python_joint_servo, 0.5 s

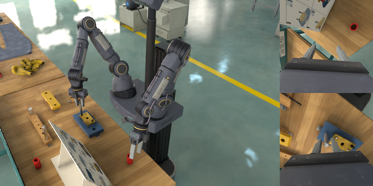R joints 13 23 17 123 -40 44 4, 367 -218 113, -1 -1 -100, -49 87 0, 31. L joints -25 5 -45 126 -43 24 125, 398 363 181, 38 18 -91, -84 -33 -42, 70. Torso joints 578. Base. Camera 911 948 1087, -55 -60 -58, -75 66 2
right.servo_j([0.234, 0.399, 0.296, 2.140, -0.701, 0.775, 0.078])
right.gripper.move(0.031)
left.servo_j([-0.444, 0.088, -0.780, 2.193, -0.753, 0.420, 2.186])
left.gripper.move(0.070)
torso.move(0.578)
base.move(0.000, 0.000, 0.000)

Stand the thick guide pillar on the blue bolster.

right.servo_j([0.236, 0.336, 0.329, 2.113, -0.632, 0.855, 0.024])
